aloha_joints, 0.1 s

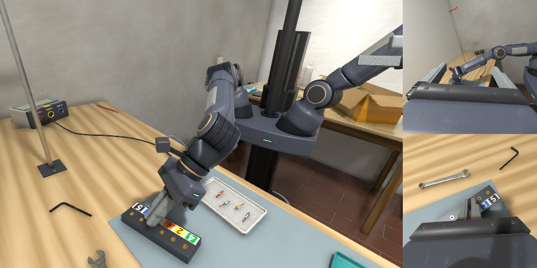R joints -22 88 2 20 122 -61 69, 776 -10 48, 57 -30 -77, -48 -88 -1, 6. L joints 69 20 49 84 52 89 58, 456 280 389, 27 -96 -7, -92 -23 -32, 110. Torso joints 462. Camera 994 224 405, -77 -46 -45, -54 84 7
[1.199, 0.341, 0.861, 1.468, 0.905, 1.558, 1.016, 1.00, -0.388, 1.533, 0.039, 0.343, 2.126, -1.068, 1.196, 0.06, 0.462]

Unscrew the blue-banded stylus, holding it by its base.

[1.198, 0.341, 0.862, 1.468, 0.905, 1.558, 1.016, 1.00, -0.387, 1.526, 0.040, 0.358, 2.125, -1.060, 1.194, 0.06, 0.462]
